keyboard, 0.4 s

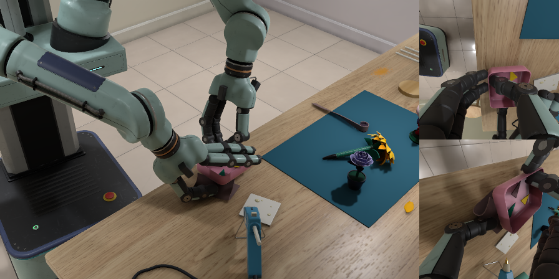R 12 736 741, 49 86 17, 79 -52 34, 93, tips 0 5 166, 15 122 159, -15 121 160. L 35 700 859, -17 96 -24, 74 -4 -68, 0, tips 0 10 176, 15 -11 178, -15 -11 178. Camera 745, 1 62 78, 100 -1 0

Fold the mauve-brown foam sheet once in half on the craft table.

R> s1 L> f3 l1
